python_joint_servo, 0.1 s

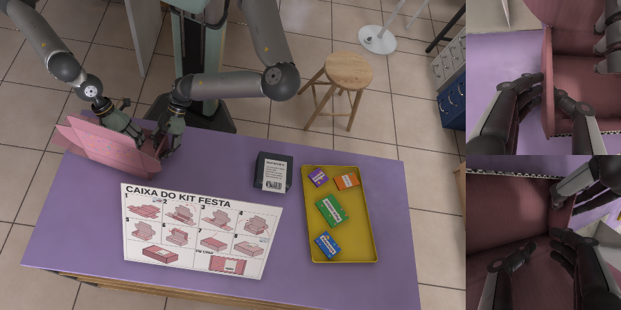R joints 70 20 -83 91 -57 -13 51, 544 93 921, 13 51 -85, -21 85 48, 20, tips 0 -20 144, 23 18 146, 0 18 146, -23 18 146. L joints 83 43 -126 125 -31 -64 -122, 491 167 862, 66 -3 -75, 3 -100 7, 4, tips 0 14 144, 23 -7 146, 0 -7 146, -23 -7 146. Torso joints 787. Base. Camera 906 506 1899, -44 -10 -89, -41 91 10
right.servo_j([1.225, 0.354, -1.449, 1.590, -1.001, -0.223, 0.882])
right.gripper.move(0.020)
right.move_thumb(0.000, -0.020, 0.144)
right.move_index(0.023, 0.018, 0.146)
right.move_middle(0.000, 0.018, 0.146)
right.move_ring(-0.023, 0.018, 0.146)
left.servo_j([1.440, 0.757, -2.192, 2.184, -0.537, -1.126, -2.121])
left.gripper.move(0.004)
left.move_thumb(0.000, 0.014, 0.144)
left.move_index(0.023, -0.007, 0.146)
left.move_middle(0.000, -0.007, 0.146)
left.move_ring(-0.023, -0.007, 0.146)
torso.move(0.787)
base.move(0.000, 0.000, 0.000)

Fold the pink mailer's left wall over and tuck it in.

right.servo_j([1.214, 0.299, -1.456, 1.534, -0.984, -0.240, 0.885])
right.gripper.move(0.021)
right.move_thumb(0.000, -0.021, 0.145)
right.move_index(0.023, 0.019, 0.146)
right.move_middle(0.000, 0.019, 0.146)
right.move_ring(-0.023, 0.019, 0.146)
left.servo_j([1.442, 0.758, -2.196, 2.185, -0.529, -1.125, -2.125])
left.gripper.move(0.000)
left.move_thumb(0.000, -0.004, 0.135)
left.move_index(0.023, 0.002, 0.142)
left.move_middle(0.000, 0.003, 0.142)
left.move_ring(-0.023, 0.004, 0.142)
